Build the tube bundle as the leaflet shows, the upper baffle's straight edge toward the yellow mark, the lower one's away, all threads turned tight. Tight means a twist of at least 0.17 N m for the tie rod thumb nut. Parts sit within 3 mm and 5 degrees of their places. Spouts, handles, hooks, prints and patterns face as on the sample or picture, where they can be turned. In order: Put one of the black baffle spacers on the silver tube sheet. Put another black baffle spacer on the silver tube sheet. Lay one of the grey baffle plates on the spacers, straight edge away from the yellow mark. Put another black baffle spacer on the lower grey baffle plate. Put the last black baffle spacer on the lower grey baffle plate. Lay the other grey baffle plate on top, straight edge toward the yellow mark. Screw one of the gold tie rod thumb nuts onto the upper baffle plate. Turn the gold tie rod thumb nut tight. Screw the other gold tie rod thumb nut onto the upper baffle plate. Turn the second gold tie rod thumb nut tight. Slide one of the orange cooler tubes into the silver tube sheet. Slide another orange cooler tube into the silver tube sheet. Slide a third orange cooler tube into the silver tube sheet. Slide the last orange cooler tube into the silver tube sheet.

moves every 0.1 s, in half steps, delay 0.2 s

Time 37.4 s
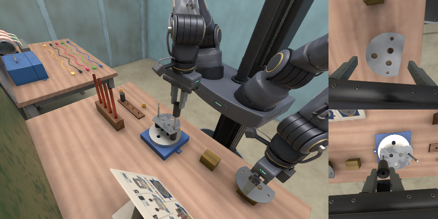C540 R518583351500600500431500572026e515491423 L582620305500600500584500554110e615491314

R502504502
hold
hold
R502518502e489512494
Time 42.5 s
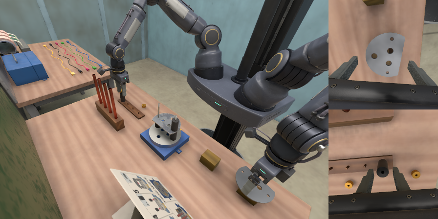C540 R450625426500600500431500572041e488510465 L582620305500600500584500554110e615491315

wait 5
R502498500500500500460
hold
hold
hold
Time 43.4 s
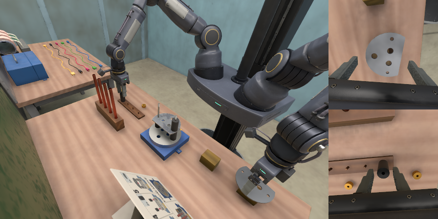C540 R450625426500600500431500572041e488510465 L582620305500600500584500554110e615491315

hold
hold
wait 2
R502470500
R502438500
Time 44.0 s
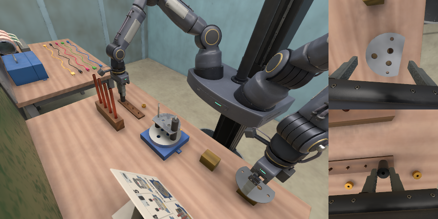C540 R450625426500600500431500572026e488510465 L582620305500600500584500554110e615491315

R505410495e533456519
R513396488
R523394478
R534400466
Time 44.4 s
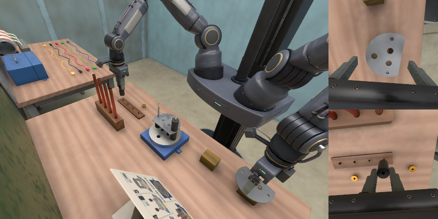C540 R450611425500600500431500572026e493504467 L582620305500600500584500554110e615491315

R544412454
R553424444
R559436435
R563448432
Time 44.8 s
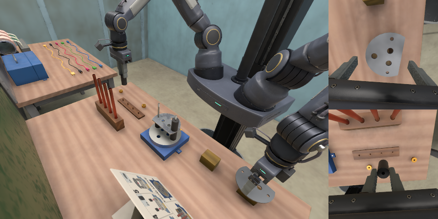C540 R458591417500600500431500573026e503493467 L582620305500600500584500554110e615491315

R571458425
R571468425
R574476420
R574484421e498498461
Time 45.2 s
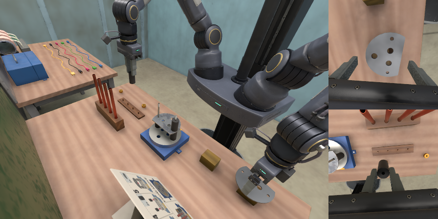C540 R472581401500600500431500573026e508487462 L582620305500600500584500554110e615491315

R574488420
R572492421
R569496425
R563500434
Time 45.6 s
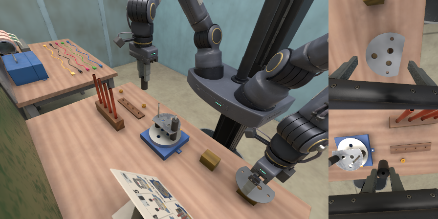C540 R488577384500600500431500573026e509486453 L582620305500600500584500554110e615491314

R550506447
R536510463
R520514482
R509516494
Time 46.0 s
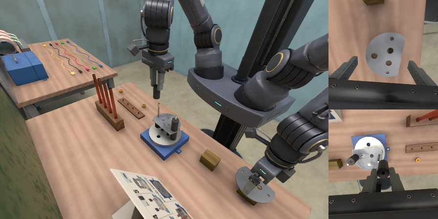C540 R500578370500600500431500573026e510487442 L582620305500600500584500554110e615491314

R502510500
hold
hold
hold
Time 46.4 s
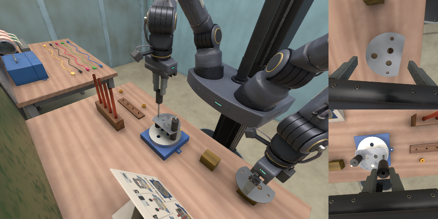C540 R502581368500600500431500573026e510488439 L582620305500600500584500554110e615491314

hold
hold
hold
R501500504
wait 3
R500498502
R500502502
R500506502
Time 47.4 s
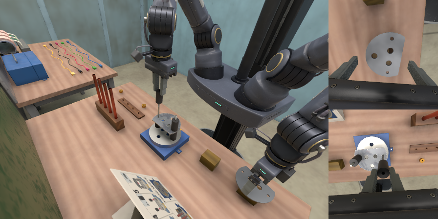C540 R502581369500600500431500572026e510488439 L582620305500600500584500554110e615491314

R500508502
R500508502
R502510502
R502508502
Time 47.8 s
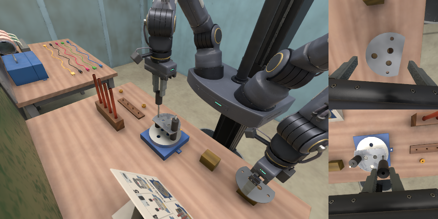C540 R502583368500600500431500572026e509489438 L582620305500600500584500554110e615491314

hold
hold
hold
R500516502 L500520502
R500536502 L499538504
